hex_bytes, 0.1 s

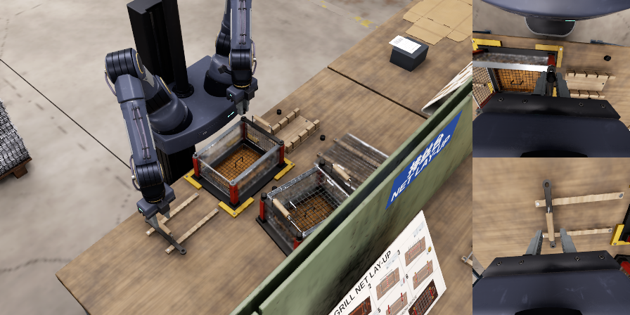R -287 1322 924, 1 100 0, 70 -1 71, 35. L -22 1254 1346, 0 100 0, 70 0 71, 18. Base. Camera 1430, -3 75 66, 100 4 0

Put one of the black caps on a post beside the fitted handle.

800800800800800800AC17FA7FF840800800800FEC800800800
